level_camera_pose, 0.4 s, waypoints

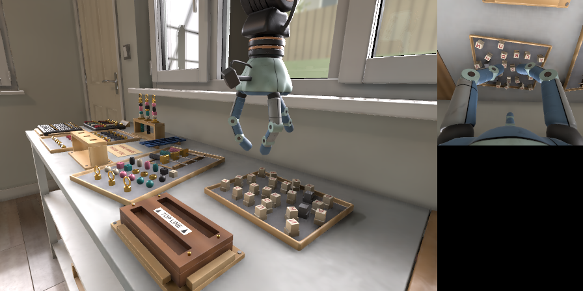R 78 103 415, 0 100 0, -28 0 96, 88, tips 0 -21 147, 19 11 146, -98 57 127. Base. Camera 1003, 1 25 97, 100 -2 0
R520526354500600500472500596088t500500500i500500500m500500500 B500500500

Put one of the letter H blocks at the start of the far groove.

R530538349500600501431499572088m500499500
